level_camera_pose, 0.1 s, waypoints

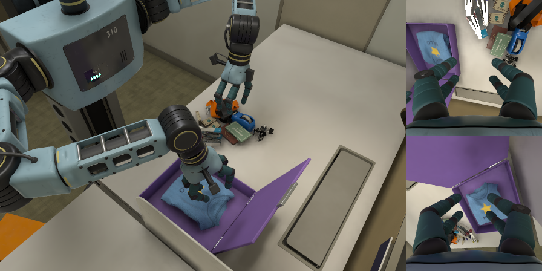R 22 604 351, 30 95 2, -86 28 -42, 43, tips 19 -30 131, 19 30 131, -19 30 131, -19 -30 131. L 84 601 629, -8 98 -19, 61 19 77, 59, tips 18 37 131, 19 -38 131, -19 -38 131, -19 38 131. Base. Camera 1563, 0 77 64, 100 0 0
R506651338530595502414528458043t500500500i500500500m500500500r500500500 L521650407492598481561519577059t500500500i500500500m500500500r500500500 B500500500

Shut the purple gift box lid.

R507647338534594500411532467041t500499500r500499500 L522649409491598480560521577060
